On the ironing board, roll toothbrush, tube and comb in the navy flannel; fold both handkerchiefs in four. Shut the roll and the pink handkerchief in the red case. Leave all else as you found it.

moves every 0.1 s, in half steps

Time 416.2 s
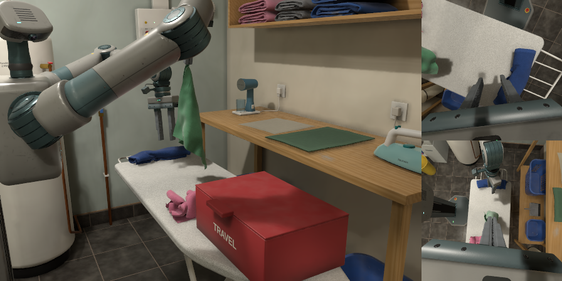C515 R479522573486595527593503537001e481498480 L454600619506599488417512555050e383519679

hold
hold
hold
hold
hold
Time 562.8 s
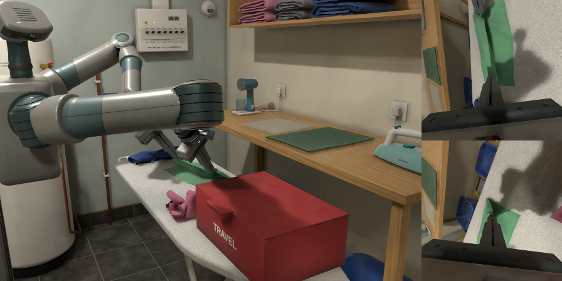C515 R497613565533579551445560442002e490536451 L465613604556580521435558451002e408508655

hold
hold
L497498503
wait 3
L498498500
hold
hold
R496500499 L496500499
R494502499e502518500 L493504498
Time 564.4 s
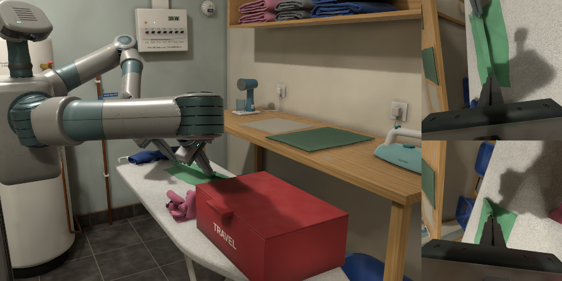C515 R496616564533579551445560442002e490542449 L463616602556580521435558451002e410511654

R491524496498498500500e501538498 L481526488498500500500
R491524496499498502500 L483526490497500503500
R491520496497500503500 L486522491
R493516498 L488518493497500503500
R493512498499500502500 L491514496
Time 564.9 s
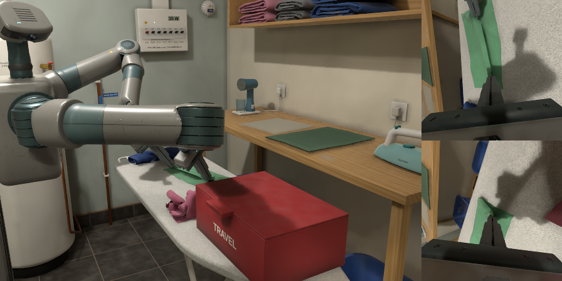C515 R495621563532581550444558441002e490548449 L460621600555581520434557450002e413515654

L493508498
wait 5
R499498502
hold
hold
hold
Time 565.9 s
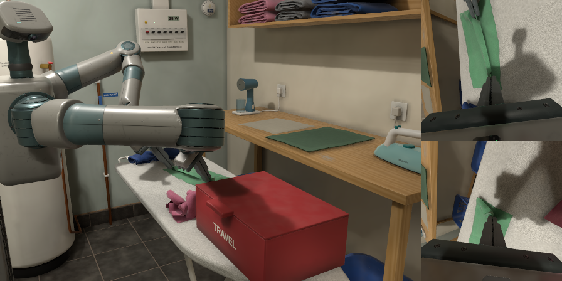C515 R494622563531581550444558441002e490548449 L459622600555581519434556450002e413516654

R496496501500500500518 L498496500500500500518
R496494501
hold
R498496500498500500500 L498496500499500502500
R498496499495500505500 L496496501496502507500
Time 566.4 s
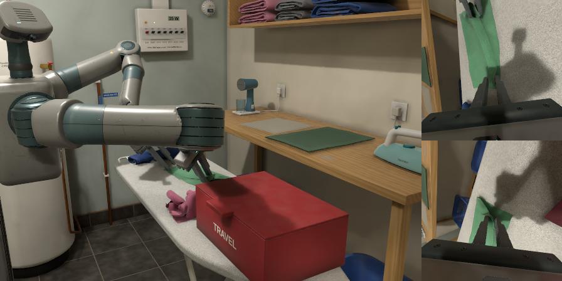C515 R494621563531581550444558441020e490548449 L459622600554582519434556450020e413516654

R495494497490500511507 L494494499493502512506
R492492492487500513500 L489492497489500515500
R489490488485498516500e501466514 L486490493488500517500e477474514
R486490483487498515500e500468508 L483490488487500515500e480476511
R483488479489496513500 L480488486487500513500e481478509
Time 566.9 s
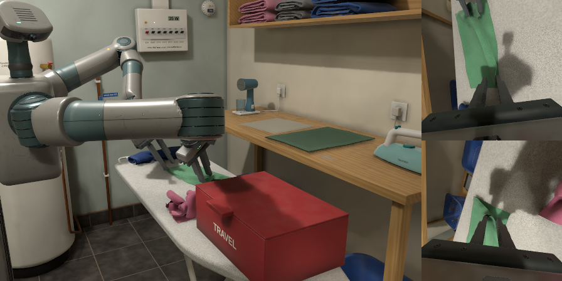C515 R493620561522588543439547436027e490543451 L457620598545588513428545447026e409512656

R482488476488496511500 L480486484489500513500e483480506
R483484473490496509500 L480484486491500513500
R486482475490492509500 L481482488491500513500
R488480476489488507503 L483480490490500511503
R491476480489486505500 L484478492492500510500
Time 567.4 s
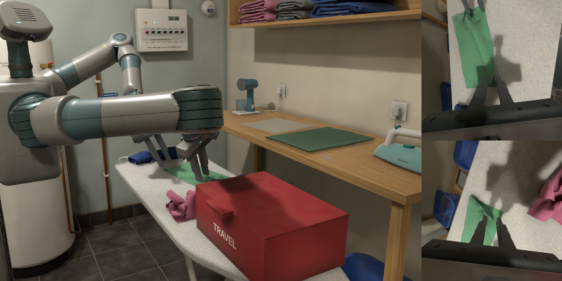C515 R490617556515592537440539430030e489539449 L454617596538592507425535444026e405508657

R491476481489486505500 L486476491492500510500
R492474483489486505500 L486474493492500510500
R494472483491486504500 L488472493492500510500
R494472485491486504500 L490472494492500510500e482478502
R495472487493486504500 L490472494494500510500
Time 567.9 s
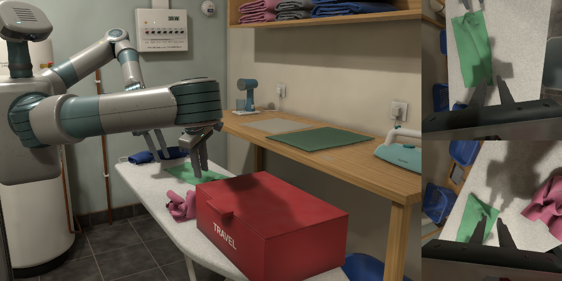C515 R489612553509594532446532422030e488535448 L452612595531595502423527442029e401504659

R496480493495490503500 L493478496
R497488495 L495486497497500503500
R498494499498498500500
hold
hold
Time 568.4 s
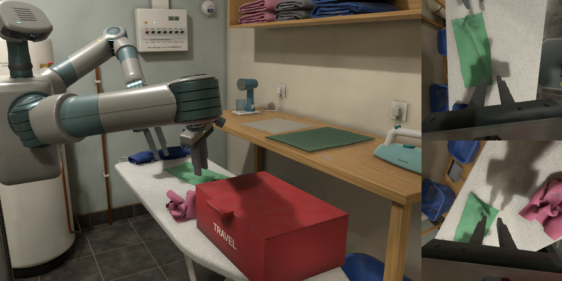C515 R489610552507595531449530419030e488533448 L452610594529596500422524442029e400502659

R500496502498496500500 L500498500500504502500
R505494503498494500500 L503496497502510501497
R512492505496488501500 L509492494505516503500
R516490508494484501503 L512490491505524503500
R521488511490480502500e507488531 L518488488507530504500
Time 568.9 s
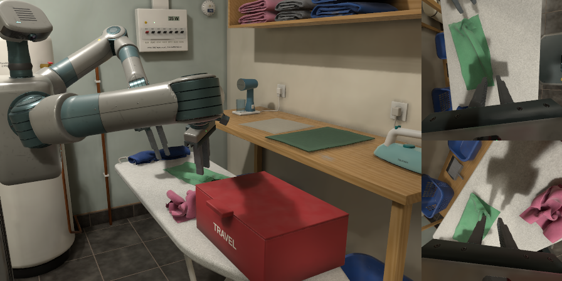C515 R491610553504596529454527416033e489533449 L453609593528596500417524450026e400501658

R526486512490476502500e508490535 L521488487508536506495
R528486514488474503500e510488541 L525488486510538508500
R528486514489474505500 L525490484510540508500
R528488512489472505500 L526492481510540508500
R528488512489472505500 L526494481510540506495
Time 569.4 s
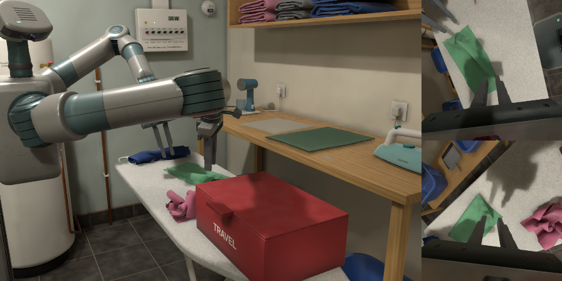C515 R497607555496598521469519407033e490531456 L459608590522597500406522475016e404501654

R526488512490472502500 L528494481510540506500e527508475
R526490512488472503503 L528496479510542506500e528508473
R525492510488474503500 L527496477510542506500
R524494513488472503500 L527498477510542508495
R524496513490472502500 L529498476510540508500
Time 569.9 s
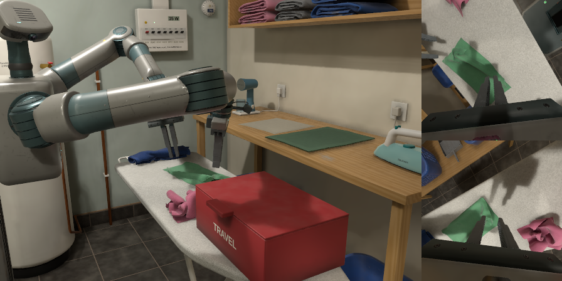C515 R502606557491599513485512402036e492530465 L464607586518598501402518501011e409502648

R524496513492470502500 L529498476510540506500
R523498511494468501500 L531500474508540506500
R524498513497464503503 L534502471508542506497
R524498515497464503500 L536504469508542506500
R525498517497462503500 L539506466506542507500
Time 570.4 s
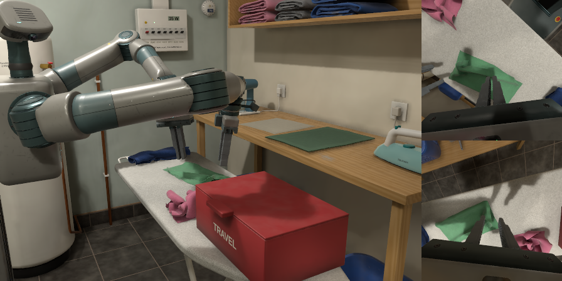C515 R508606560486599506510508401039e493532474 L472608580513599502406512532007e416506642

R525500517497462503500 L539510464506540507500
R521502518497462503500 L539512464505540505500
R519502518497462503500 L539514464507542504500e540532453
R516500517499462502503 L537516464507542504493e540532451
R514500515499462502500 L533520467508542506500e538536454
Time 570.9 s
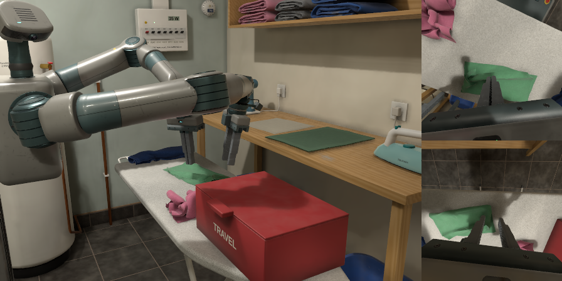C515 R513606564483599500535506407042e494534483 L480611573509600503419506558000e424512634

R513502511498462500504 L529522468508540506500e535538459
R509504510498464500500 L524530474505540505500e532540463
R507504511498468500500 L519538477505538505500
R502504508500474502500 L515546484503530503500
R499504506500482502500 L509552487502522501500
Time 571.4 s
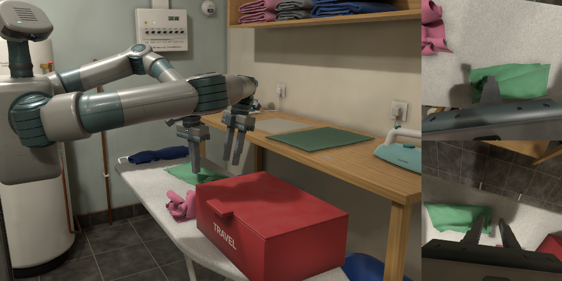C515 R515608565482598495555506417043e494535490 L485618568506600505436500576000e430519627

R499504504502488500500 L504546493502514500500
R499502502502492500500 L501538494502510500500
L501522494
L502510491
L503502487
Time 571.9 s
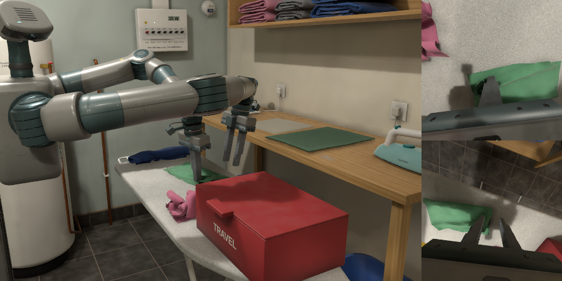C515 R515608566482598496559507420043e494536490 L486624566506600506440499580000e432524624

L506500484
L507498478
L508498473
L507498470
L509498467
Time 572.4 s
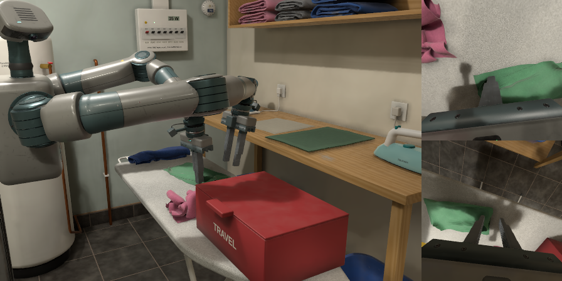C515 R515608566482598496559507420043e494536490 L488624561506600506440499580000e434525620

L507498468
L506498466
L505498468
L502498467
L502498467
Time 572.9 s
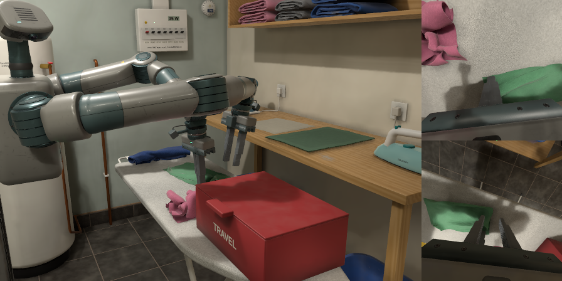C515 R515608566482598496559507420043e494536490 L489624555506600506440499580000e436526614

L503498468
L505496468
L507496468
L509492469
L508488471498500499514
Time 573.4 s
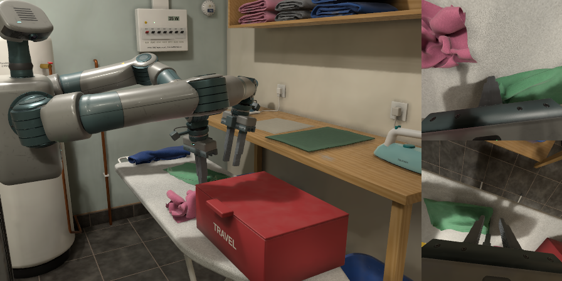C515 R515608566482598496559507420043e494536490 L491624549506600506440499580000e438528609

L506480480
L504472491500500498522
R496498501 L501466498
L500464502500500500506
L500466502
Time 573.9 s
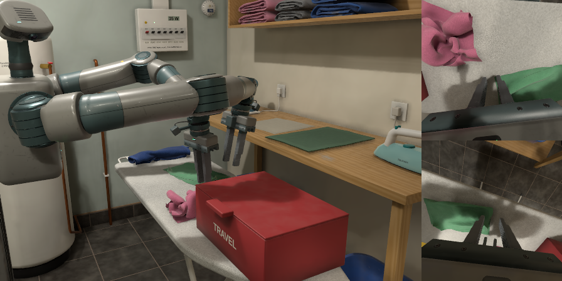C515 R515608566482598496559507420043e494536490 L492619546507600505440500580028e438526607

L501470504e497486497
L500476502
L500482502
L498488500
L499492502500500500503
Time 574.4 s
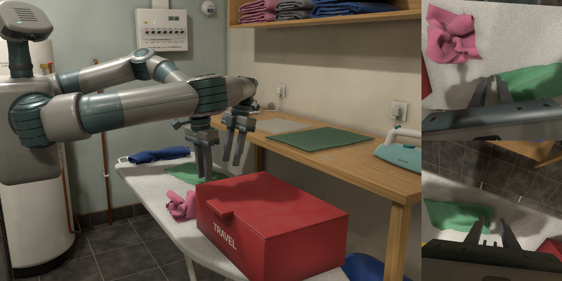C515 R515608566482598496559507420043e494536490 L492615547507600505440500580029e437523607

hold
hold
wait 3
L497498503
L496498507
L495498515
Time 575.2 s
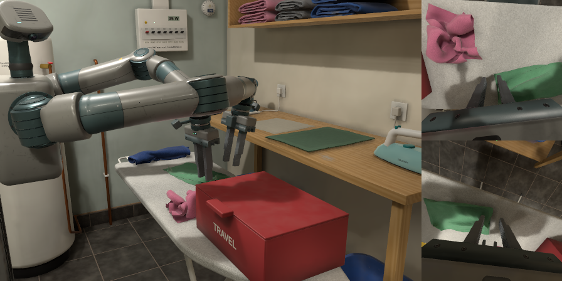C515 R515608566482598496559507420043e494536490 L492615547506600505440500580031e437523607

L495498522
L494500528
L493502532498500500503
L494506534
L494508534
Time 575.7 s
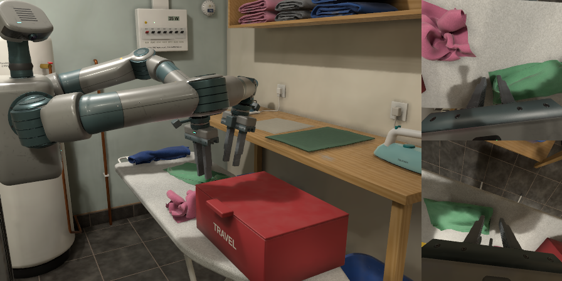C515 R515608566482598496559507420043e494536490 L492616553506600505440500580031e436523612

L497514530497500503500
L498520525
L498528517
L498532511
L497532505
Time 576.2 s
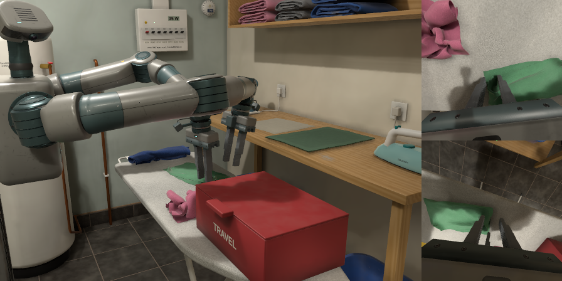C515 R515608566482598496559507420043e494536490 L492621557505600503440500580034e436526616

L497526503
L496522501
L496516501
hold
hold
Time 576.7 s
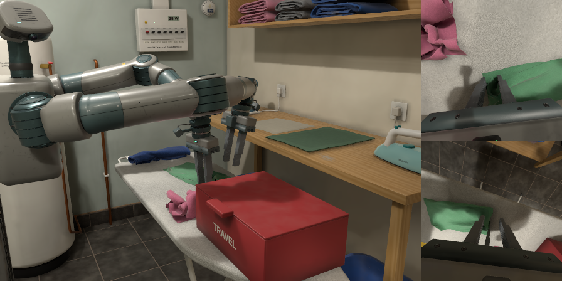C515 R515608566482598496559507420043e494536490 L492625557505600503440500580034e436529616

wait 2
L498498500
L498498500500500500496
hold
L498498500500500500496
hold
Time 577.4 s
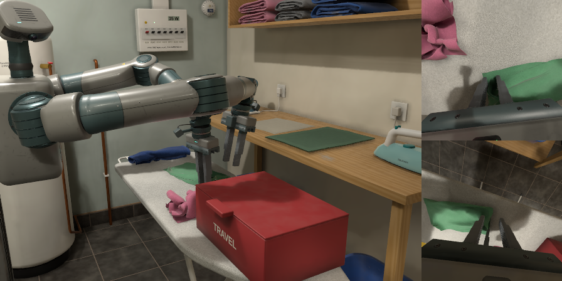C515 R515608566482598496559507420043e494536490 L492625557505600503440500580026e436529616

L496498501500500500496
hold
L496498501500500500496
hold
L498498500500500500496
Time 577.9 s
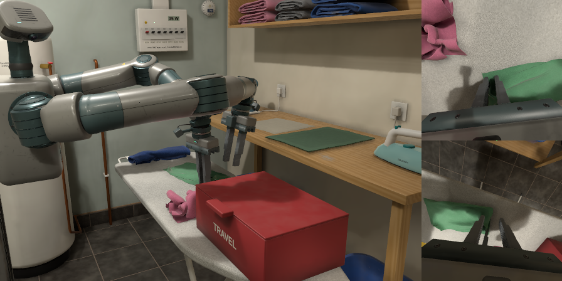C515 R515608566482598496559507420043e494536490 L492625557505600504440500580014e436529616

hold
L498498500500500500496
hold
L498496500500500500497
hold
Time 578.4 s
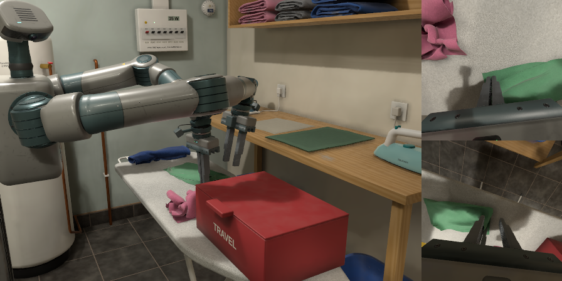C515 R515608566482598496559507420043e494536490 L492625557504600504440500580003e436529616

L496498501500500500497
hold
hold
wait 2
L498498500500500498505
hold
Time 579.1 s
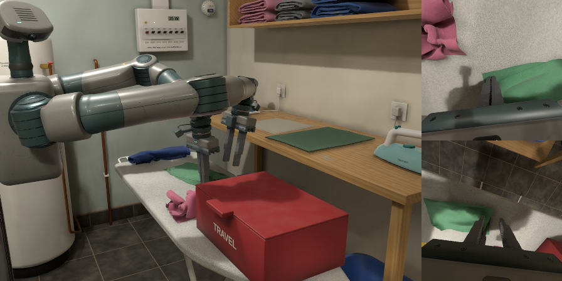C515 R515608566482598496559507420043e494536490 L492625557504600504440500580002e436529616

hold
hold
hold
L496494501
L496490499502500501500
L496486499
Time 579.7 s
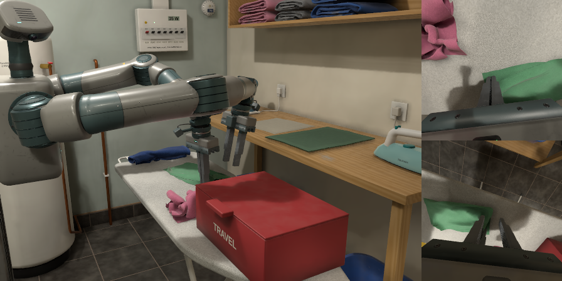C515 R515608566482598496559507420043e494536490 L492624557505600504440500580002e436529616

L497482495506500501500
L496482493510500500500
L495482489514500499500
L496484483516498496500
L495486479517498496500
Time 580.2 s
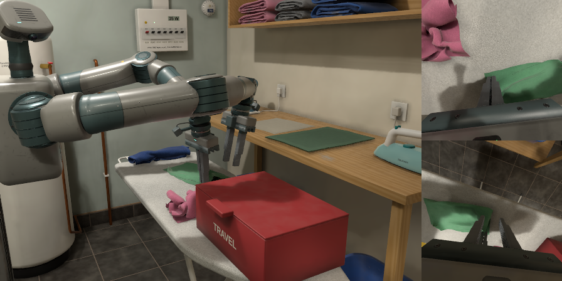C515 R515608566482598496559507420043e494536490 L492621555505599510440495580002e437526610

L495490479517498496500
L492492477516498496500
L492494477516498496500
L493496479516498496500
L491500480514500497500
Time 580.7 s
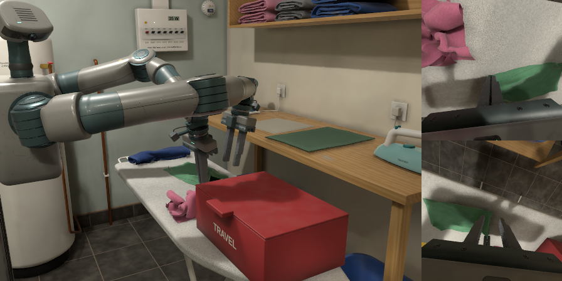C515 R515608566482598496559507420043e494536490 L491620550507597522438487577002e438523599

L492502483512498497500e507512461
L491504488510500498500e508520473
L494504491e507526488
L495502495504500499500
hold
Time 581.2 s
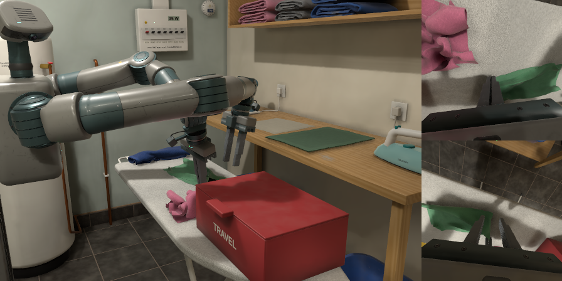C515 R515608566482598496559507420043e494536490 L490621548508596528438483577002e439525595

hold
hold
L496498501500500500528
hold
hold
hold
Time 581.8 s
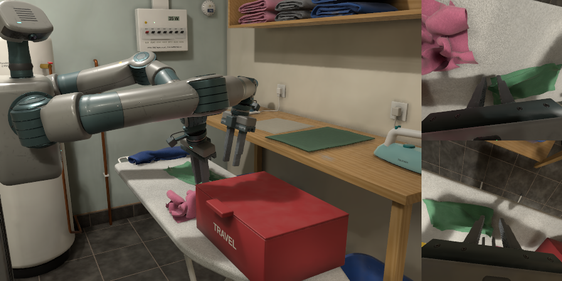C515 R515608566482598496559507420043e494536490 L490621548508596528438483576030e439526594

hold
L498488499498500500500
R496494499 L497478495496500499500
R495492497498500500500 L494460493492500500500
R494488493 L488446493487498499500
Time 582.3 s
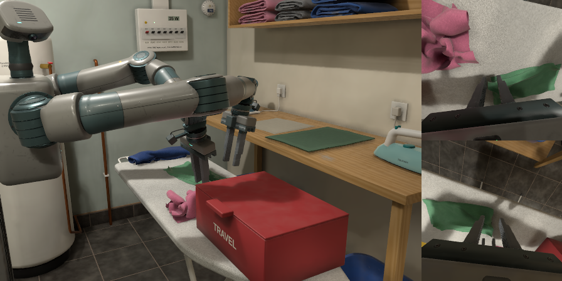C515 R515608565482598496559507420043e494536490 L490619547508596526438485577030e438524595

R491486488500504498500 L478440503483490496500
R488486482501506498500 L467442518480480494503
R486486477503508495500 L456450537478472495500
R485486473503508497497 L449458553478470495500
R484488469503508497497 L444466565480470494500
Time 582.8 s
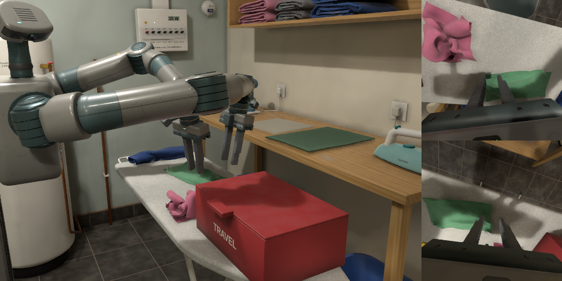C515 R513606562484599497556507418040e494534484 L484608551509599515428496570033e434516610

R482490469501508498500 L441474572481472496500
R478492470501508498500e498492459 L440480574481470496500
R475494473501508498500e497490462 L440486576481470498500
R473496474503508497500 L438492577483466498500
R471498474505508495497 L439498579486466501503e445494598
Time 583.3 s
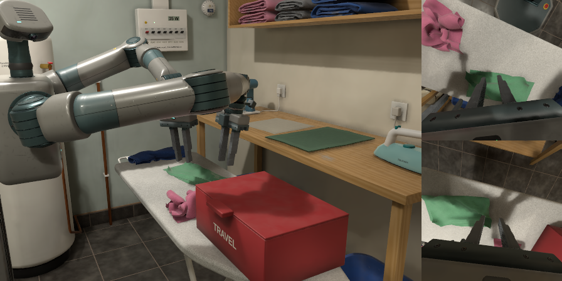C515 R510605556485599499552507415040e494532475 L473605566510599504416507553033e425512633

R469500473505508495497 L439500579486464501500e444496592
R467502473505508495500 L439502579488464503500
R465504473505508497500 L439506580488462503500
R463506476505508497500 L441510580488464503500
R464506480503506497500 L446512573488466503500
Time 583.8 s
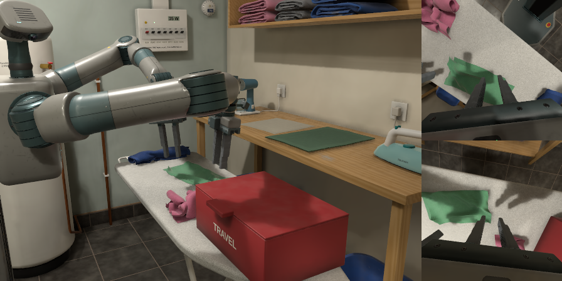C515 R504606551489599504547509412037e492532465 L462606581509600497405510530036e413511651

R467506483503506497500 L452514565490472502500
R474504488 L463512550492478502500
R481504488501504498500 L472510538496484501500e469508534
L483506523e482502519
R491500496
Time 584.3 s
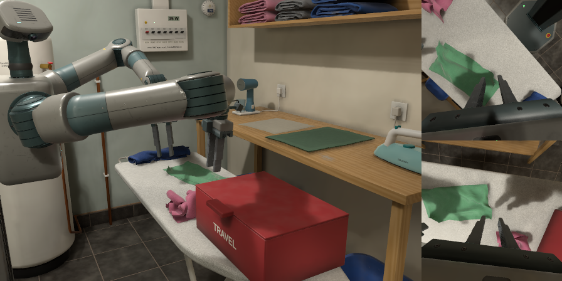C515 R499607548491599506545509411037e492533460 L455608591509599494402510515036e404513662

hold
hold
hold
L495502503500500502497
L493506506501500506496
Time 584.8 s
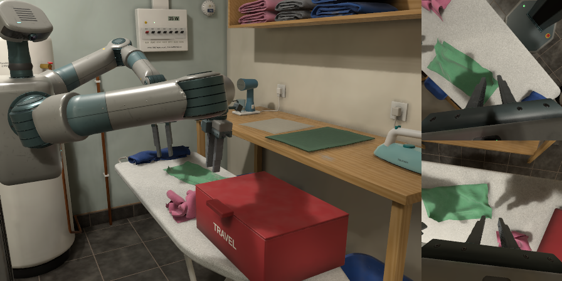C515 R499607548491599506544509411037e491533460 L455608592509599494401510514033e404513662

L488512511502502510496
L485516514506504515500
L482522519507504519496
L480528519510506522500
R498498500 L482532519510506524496
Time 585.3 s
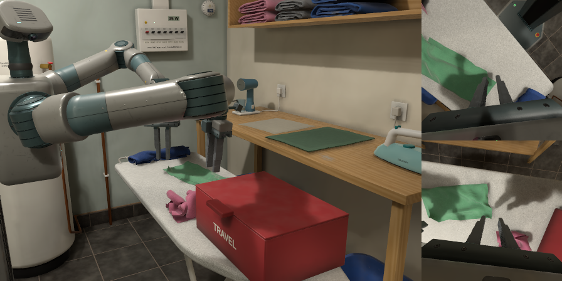C515 R499607548491599506544509411037e491533460 L452613595497600498401497517021e406515661

L481536515510506524500
L484538512507504519496
L489538507505504513500
L493538504503502505496
L498536500
